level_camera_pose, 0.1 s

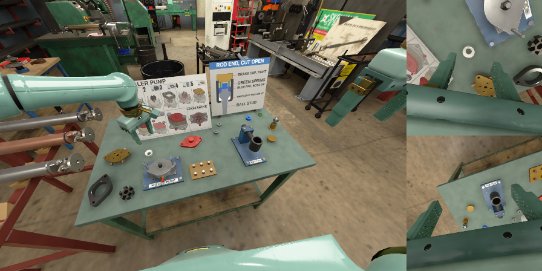R 328 182 222, 0 100 0, -99 0 -14, 110. L -237 406 371, 0 100 0, -48 0 -88, 56. Base. Camera 568, 0 73 68, 100 0 0
R582545306500600500401500486110 L441601343500600500452500412056 B500500500

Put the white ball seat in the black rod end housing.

L435610346500600500465500406056
